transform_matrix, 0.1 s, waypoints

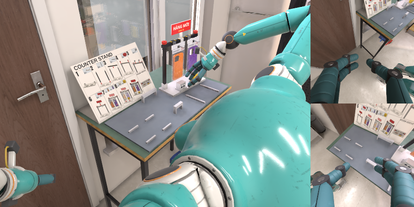R 408 -375 216, 52 39 -76, 59 -81 -1, 58, tips 0 -38 146, 12 37 147, -12 37 147. L 383 334 245, 48 -47 -74, -70 -71 0, 18, tips 0 18 145, 12 -17 147, -12 -16 147. Base. Camera -94 421 713, 56 -62 -55, -76 -65 -3
right matrix: 0.616 0.593 0.519 0.408 0.447 -0.805 0.389 -0.375 0.649 -0.008 -0.761 0.216; gripper: 0.058; thumb: 0.000 -0.038 0.146; index: 0.012 0.037 0.147; middle: -0.012 0.037 0.147
left matrix: 0.525 -0.704 0.478 0.383 -0.523 -0.710 -0.472 0.334 0.672 -0.002 -0.741 0.245; gripper: 0.018; thumb: 0.000 0.018 0.145; index: 0.012 -0.017 0.147; middle: -0.012 -0.016 0.147
base: 0.000 0.000 0.000

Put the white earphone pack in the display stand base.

right matrix: 0.526 0.710 0.468 0.380 0.530 -0.704 0.472 -0.341 0.665 -0.001 -0.747 0.241; gripper: 0.057; index: 0.012 0.036 0.147; middle: -0.012 0.036 0.147
left matrix: 0.518 -0.716 0.469 0.384 -0.532 -0.698 -0.479 0.333 0.670 -0.001 -0.742 0.245; gripper: 0.017; index: 0.012 -0.016 0.147; middle: -0.012 -0.017 0.147
